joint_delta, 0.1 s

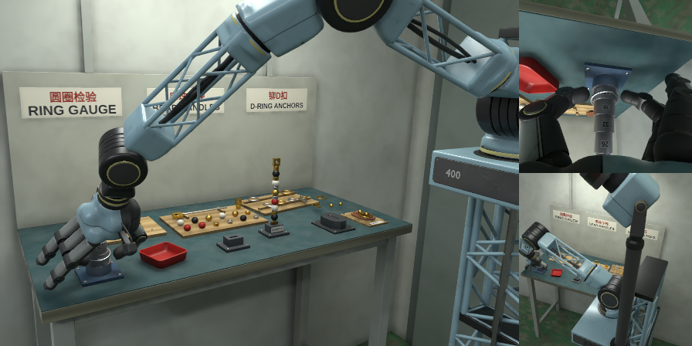R joints -1 64 -30 79 -3 29 -18, 843 -370 865, 9 -50 -86, 98 18 0, 50, tips 0 -38 162, 30 106 171, 0 35 162, -30 106 171. Torso joints 563. Base. Camera 974 553 1257, -47 -86 -22, -88 48 3

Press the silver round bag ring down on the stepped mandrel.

R485505488507497492514499t500500499i500515489m500501501r500515489 B500500500
